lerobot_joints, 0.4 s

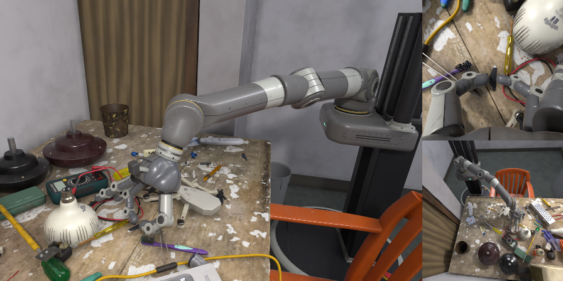R joints -57 82 -47 24 39 63 48, 656 691 5, 28 40 -87, 87 -49 5, 13, tips 0 -19 156, 30 125 157, 0 18 160, -30 126 155. Torso joints 622. Camera 405 1232 473, 15 -91 -39, -98 -18 5
{"j1.pos": -57.0, "j2.pos": 82.0, "j3.pos": -46.9, "j4.pos": 24.0, "j5.pos": 39.5, "j6.pos": 62.6, "j7.pos": 47.7, "grip.pos": 9, "thumb_x.pos": 0.0, "thumb_y.pos": -18.6, "thumb_z.pos": 156.1, "index_x.pos": 30.3, "index_y.pos": 124.7, "index_z.pos": 157.0, "middle_x.pos": 0.0, "middle_y.pos": 17.7, "middle_z.pos": 159.9, "ring_x.pos": -30.3, "ring_y.pos": 126.0, "ring_z.pos": 154.8, "t1.pos": 622.3}

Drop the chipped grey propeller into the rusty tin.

{"j1.pos": -54.7, "j2.pos": 84.6, "j3.pos": -45.5, "j4.pos": 20.6, "j5.pos": 40.8, "j6.pos": 63.0, "j7.pos": 48.0, "grip.pos": 5, "thumb_x.pos": 0.0, "thumb_y.pos": -16.3, "thumb_z.pos": 158.7, "index_x.pos": 30.3, "index_y.pos": 124.9, "index_z.pos": 157.3, "middle_x.pos": 0.0, "middle_y.pos": 13.2, "middle_z.pos": 160.1, "ring_x.pos": -30.3, "ring_y.pos": 124.8, "ring_z.pos": 156.2, "t1.pos": 621.2}
